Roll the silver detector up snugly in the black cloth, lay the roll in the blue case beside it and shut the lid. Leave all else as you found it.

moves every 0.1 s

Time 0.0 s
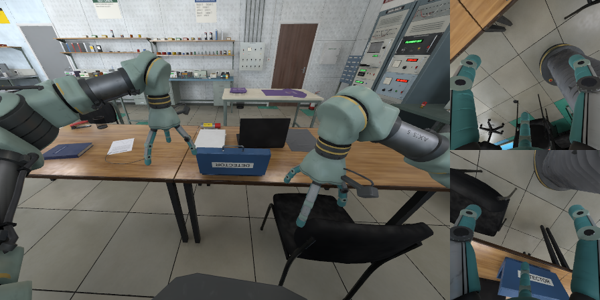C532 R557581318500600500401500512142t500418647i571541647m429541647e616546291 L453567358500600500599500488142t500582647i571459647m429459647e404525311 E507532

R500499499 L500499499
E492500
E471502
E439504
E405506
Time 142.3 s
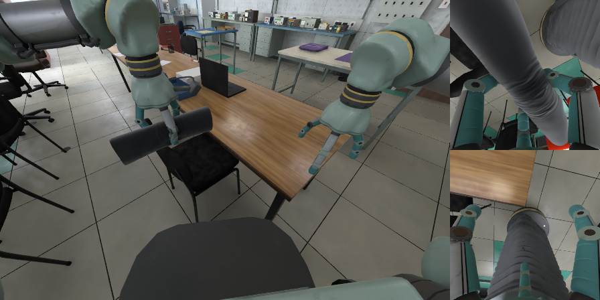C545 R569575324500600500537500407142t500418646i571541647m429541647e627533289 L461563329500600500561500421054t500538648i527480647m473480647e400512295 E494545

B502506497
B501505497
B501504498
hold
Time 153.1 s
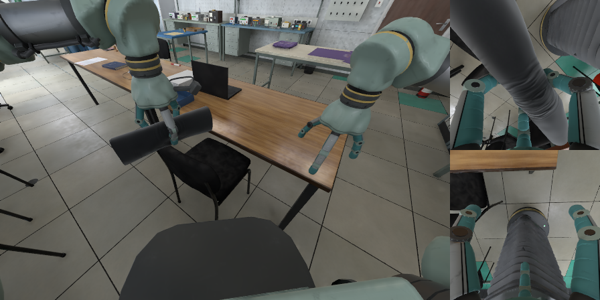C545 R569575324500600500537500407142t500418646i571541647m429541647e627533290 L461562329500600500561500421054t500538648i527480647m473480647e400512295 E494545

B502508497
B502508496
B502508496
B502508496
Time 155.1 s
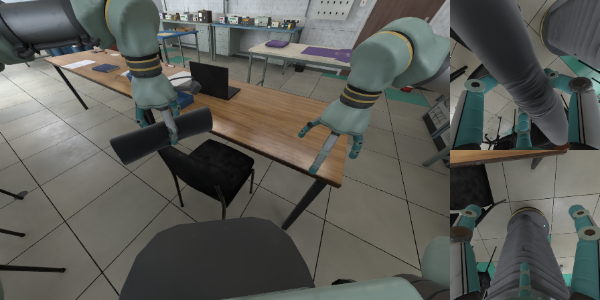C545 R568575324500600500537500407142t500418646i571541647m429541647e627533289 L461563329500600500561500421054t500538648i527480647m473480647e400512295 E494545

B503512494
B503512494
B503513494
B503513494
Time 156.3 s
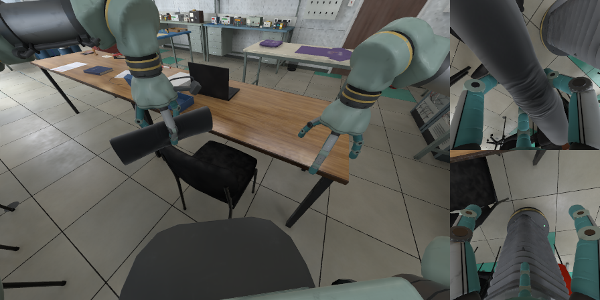C545 R569575324500600500537500407142t500418646i571541647m429541647e627533289 L461563329500600500561500421054t500538648i527480647m473480647e400512295 E494545

B504515493
B504515493
B504515492
B504515492
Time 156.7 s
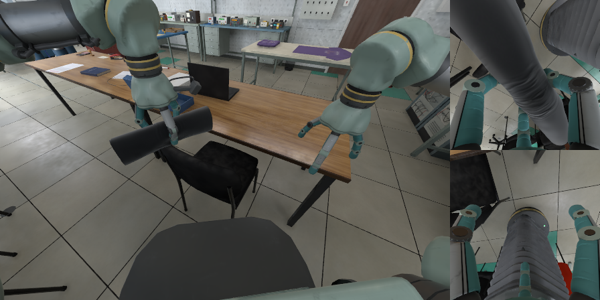C545 R569575324500600500537500407142t500418646i571541647m429541647e627533289 L461563329500600500561500421054t500538648i527480647m473480647e400512295 E494545

B504515493
B504515493
B504515492
B504516492
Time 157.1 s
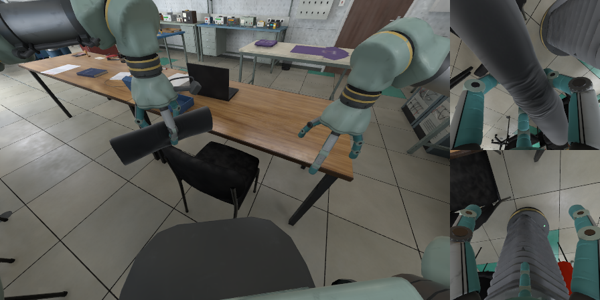C545 R569575324500600500537500407142t500418646i571541647m429541647e627533289 L461563329500600500561500421054t500538648i527480647m473480647e400512295 E494545

B504516492
B504516493
B504516492
B504517492
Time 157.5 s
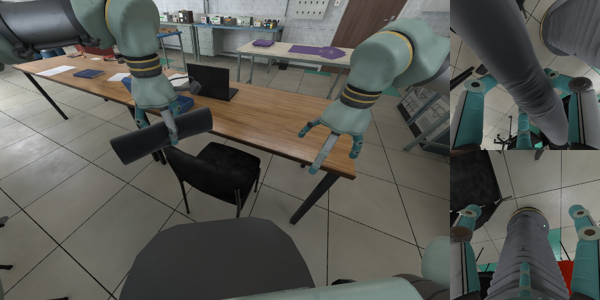C545 R569575324500600500537500407142t500418646i571541647m429541647e627533289 L461563329500600500561500421054t500538648i527480647m473480647e400512295 E494545

B504517492
B504517492
B504516492
B504517492
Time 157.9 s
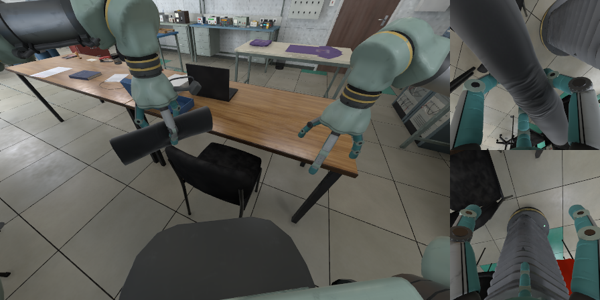C545 R569575324500600500537500407142t500418646i571541647m429541647e627533289 L461563329500600500561500421054t500538648i527480647m473480647e400512295 E494545

B504517492
B504517491
B505517491
B505517492
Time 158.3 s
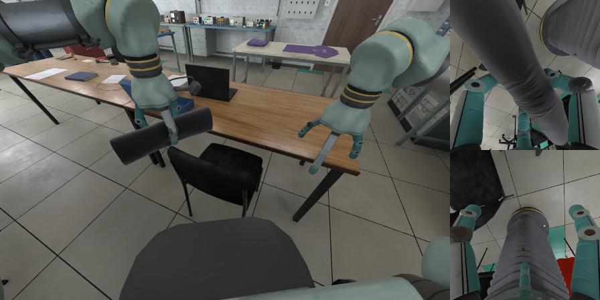C545 R569575324500600500537500407142t500418646i571541647m429541647e627533290 L461563329500600500561500421054t500538648i527480647m473480647e400512295 E494545

B504518492
B504518492
B504518491
B505517491
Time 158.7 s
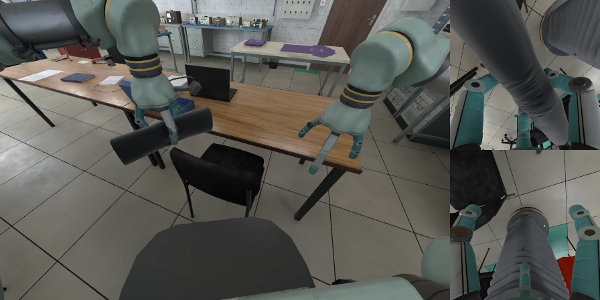C545 R569575324500600500537500407142t500418646i571541647m429541647e627533289 L461563329500600500561500421054t500538648i527480647m473480647e400512295 E494545

B505518491
B505518492
B504518492
B504518491
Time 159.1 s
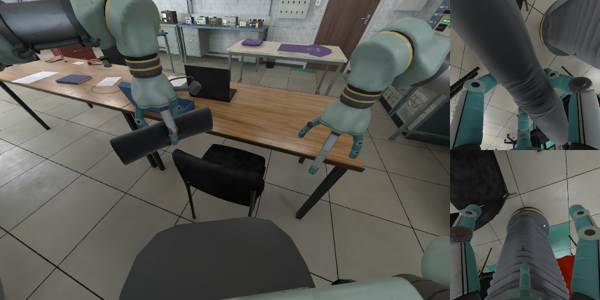C545 R569575324500600500537500407142t500418646i571541647m429541647e627533289 L461563329500600500561500421054t500538648i527480647m473480647e400512295 E494545

B504518491
B505518491
B505518491
B505519491
